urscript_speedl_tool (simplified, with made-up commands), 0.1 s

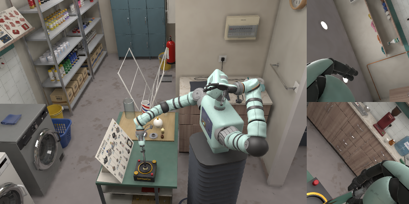R -140 1227 1187, 0 100 1, -1 1 -100, 7, tips 11 30 104, 21 50 105, 5 48 105. L 241 629 924, -71 21 -67, 68 44 -58, 81, tips 13 10 103, 18 -89 104, 3 -90 105. Base. Camera 2340, -3 57 82, 100 6 0

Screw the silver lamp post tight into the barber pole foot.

right: speedl(in_tool([0.000, 0.000, 0.000, 0.01, 0.01, 1.98]), a=5)
right: rq_move(255)
right: set_thumb([0.000, 0.000, 0.000])
right: set_index([0.000, 0.000, 0.000])
right: set_middle([0.000, 0.000, 0.000])
left: speedl(in_tool([0.002, 0.000, -0.005, 0.00, 0.00, 0.00]), a=5)
left: rq_move(0)
left: set_thumb([0.000, 0.000, 0.000])
left: set_index([0.000, 0.000, 0.000])
left: set_middle([0.000, 0.000, 0.000])
set_base([0.000, 0.000, 0.00])
